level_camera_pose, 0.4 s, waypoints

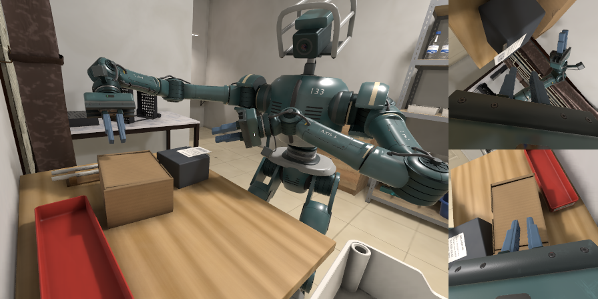R -251 156 505, 40 70 -59, -83 1 -55, 14. L -7 159 612, -95 29 13, -32 -81 -50, 26. Base. Camera 296, 2 31 95, 100 -8 0
R437539376540570441417501445014 L498540403405529513468419450026 B500500500

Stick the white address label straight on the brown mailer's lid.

R436540376538571440416500446014 L499550412402518510480405477026
